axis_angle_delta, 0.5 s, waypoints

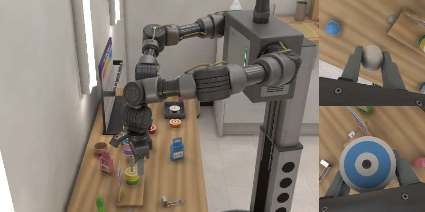R 608 139 199, 38 41 -83, 73 -68 0, 58. L 607 347 238, 0 0 -100, 8 -100 0, 30. Camera 769 1470 1089, -18 -86 -47, -98 21 -1

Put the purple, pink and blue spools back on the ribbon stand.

right position: 0.0 0.1 -3.8; gripper: 4.8
left position: 0.0 0.0 0.0; gripper: 1.8
